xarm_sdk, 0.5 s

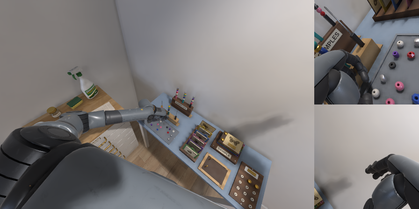R 422 -436 1374, 0 0 -100, 100 0 0, 96, tips 17 -13 122, 29 106 123, 6 107 125, -18 107 121. L 517 155 833, 1 1 -100, -62 78 0, 10, tips 17 -28 107, 26 -65 108, 6 -44 75, -13 -40 67. Base. Head 22 53. Camera 120 27 1571, 56 23 -80, 37 -93 0
right.set_servo_cartesian([421.8, -435.7, 1374.3, -179.9, 0.0, 90.1])
right.set_gripper_position(850)
right.move_thumb(16.8, -12.7, 121.9)
right.move_index(29.1, 106.0, 123.5)
right.move_middle(5.6, 107.0, 124.6)
right.move_ring(-18.0, 106.8, 121.1)
left.set_servo_cartesian([516.7, 155.5, 832.5, 179.9, 0.5, -141.7])
left.set_gripper_position(91)
left.move_thumb(17.2, -27.5, 107.4)
left.move_index(25.6, -65.0, 108.5)
left.move_middle(5.6, -43.5, 75.2)
left.move_ring(-13.1, -39.9, 66.6)
base.move(0.0, 0.0, 0.0)
head.move(21.9, 52.9)

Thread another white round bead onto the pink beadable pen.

right.set_servo_cartesian([421.5, -435.7, 1374.4, -179.9, 0.0, 90.1])
left.set_servo_cartesian([514.4, 156.6, 820.7, 179.9, 0.5, -141.7])
left.set_gripper_position(95)
left.move_thumb(17.2, -27.5, 107.3)
left.move_index(25.5, -65.1, 108.4)
left.move_middle(5.6, -43.5, 74.4)
left.move_ring(-13.3, -39.9, 66.1)
